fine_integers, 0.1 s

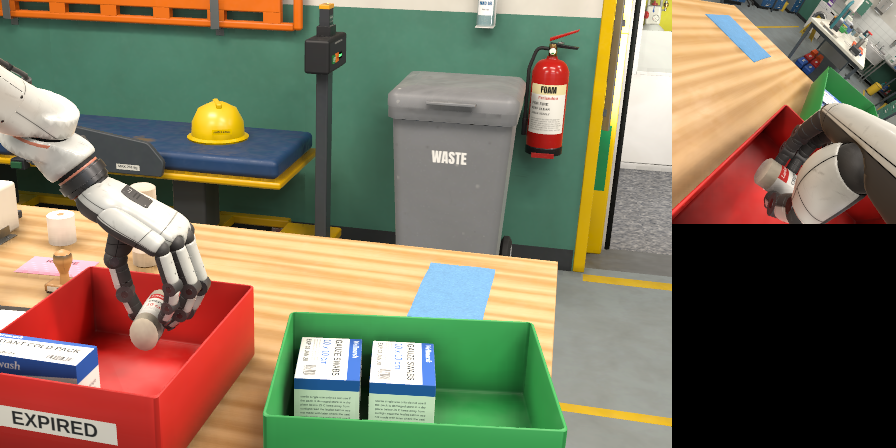R 213 520 94, 0 -1 -100, 98 20 0, 34, tips 22 38 176, 30 93 177, 6 94 177, -18 93 172, -39 92 155. Camera 721 -496 615, -23 91 -34, 97 25 2
21282,52021,9419,19791,24346,-147,3424,2177,3792,17608,2997,9321,17735,606,9373,17693,-1776,9291,17211,-3867,9206,15540

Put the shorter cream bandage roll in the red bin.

21280,52042,5840,19807,24358,-73,1972,2207,4543,17458,2964,8891,17700,606,9211,17642,-1772,9203,17185,-3857,9203,15542
